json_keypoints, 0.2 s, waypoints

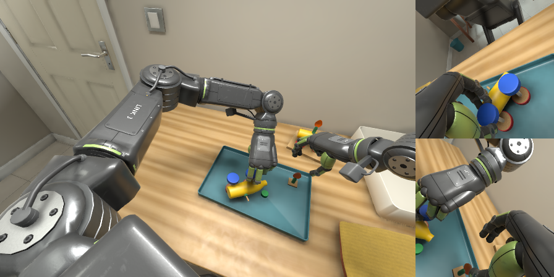R 503 18 953, 10 15 -98, 49 85 18, 50, tips 15 14 124, 24 79 125, 6 79 126, -10 40 66, -22 39 60. L 430 138 881, 0 1 -100, 87 49 0, 29, tips 15 -24 124, 23 -68 125, 4 -68 125, -10 -43 56, -22 -42 51. Base. Camera 88 50 1347, 57 44 -69, 61 -79 0
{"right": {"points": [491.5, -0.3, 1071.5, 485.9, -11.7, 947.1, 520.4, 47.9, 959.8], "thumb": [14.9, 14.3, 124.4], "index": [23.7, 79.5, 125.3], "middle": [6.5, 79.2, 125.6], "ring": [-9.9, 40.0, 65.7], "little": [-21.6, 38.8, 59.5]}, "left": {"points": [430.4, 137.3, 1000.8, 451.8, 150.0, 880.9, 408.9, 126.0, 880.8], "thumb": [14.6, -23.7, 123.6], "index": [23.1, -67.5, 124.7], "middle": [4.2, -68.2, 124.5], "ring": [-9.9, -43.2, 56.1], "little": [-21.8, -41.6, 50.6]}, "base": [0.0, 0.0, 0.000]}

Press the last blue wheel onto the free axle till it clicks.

{"right": {"points": [490.6, -0.1, 1071.9, 485.2, -11.3, 947.5, 519.6, 48.0, 960.2], "thumb": [14.8, 14.6, 124.4], "index": [23.7, 78.5, 125.3], "middle": [5.5, 80.3, 125.5], "ring": [-10.0, 40.2, 65.6], "little": [-21.0, 39.7, 59.0]}, "left": {"points": [430.2, 138.6, 1007.0, 445.2, 147.1, 887.0, 414.9, 130.4, 887.0], "thumb": [19.1, -62.8, 107.2], "index": [20.8, -47.2, 117.9], "middle": [4.9, -49.1, 116.9], "ring": [-10.1, -43.0, 55.9], "little": [-21.4, -41.6, 50.6]}, "base": [0.2, -0.4, 0.000]}
